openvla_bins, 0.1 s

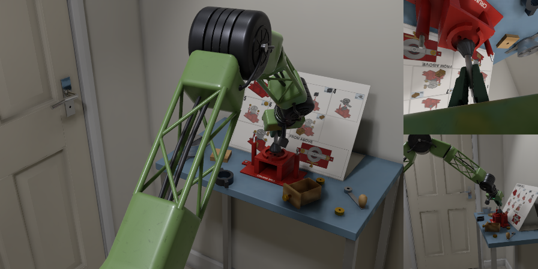R 225 0 1542, -8 40 92, -99 10 -13, 11. Base. Camera 832, -3 -89 -45

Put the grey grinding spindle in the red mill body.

128 129 129 128 128 128 1 128 128 128
